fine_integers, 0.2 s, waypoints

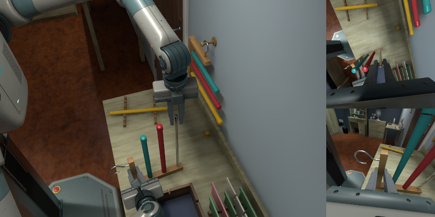R 410 -193 113, -9 89 -45, 99 10 0, 19. L 588 -171 323, 0 1 -100, 99 -15 0, 19. Base. Camera 428 -739 1029, 14 66 -74, 96 -27 -6
40966,-19346,11272,-14481,-16027,-8962,1929,58828,-17090,32317,-23752,-20452,-49,1883,0,0,0

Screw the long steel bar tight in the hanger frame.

40981,-19360,11192,-14493,-16054,-8943,0,58841,-17025,32308,-16519,-26674,-125,1882,-8,-12,0
